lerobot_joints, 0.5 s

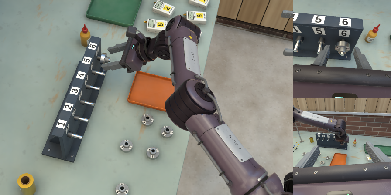R joints -2 45 32 144 -57 7 -105, 433 -149 1131, 63 77 -7, 77 -63 10, 110. L joints 100 4 -124 51 -70 -25 1, 746 207 911, 60 53 -60, 66 -75 -1, 56. Torso joints 641. Camera 20 668 2064, 40 -35 -85, -57 -82 7
{"right_j1.pos": -1.7, "right_j2.pos": 44.5, "right_j3.pos": 32.1, "right_j4.pos": 143.9, "right_j5.pos": -57.0, "right_j6.pos": 6.5, "right_j7.pos": -104.6, "right_grip.pos": 100, "left_j1.pos": 100.3, "left_j2.pos": 4.5, "left_j3.pos": -123.9, "left_j4.pos": 51.4, "left_j5.pos": -70.1, "left_j6.pos": -25.0, "left_j7.pos": 0.6, "left_grip.pos": 51, "t1.pos": 640.7}

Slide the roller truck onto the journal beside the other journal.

{"right_j1.pos": -1.8, "right_j2.pos": 44.5, "right_j3.pos": 32.2, "right_j4.pos": 143.9, "right_j5.pos": -57.0, "right_j6.pos": 6.6, "right_j7.pos": -104.6, "right_grip.pos": 100, "left_j1.pos": 98.2, "left_j2.pos": 4.0, "left_j3.pos": -125.0, "left_j4.pos": 47.3, "left_j5.pos": -67.0, "left_j6.pos": -24.3, "left_j7.pos": -2.2, "left_grip.pos": 51, "t1.pos": 640.7}
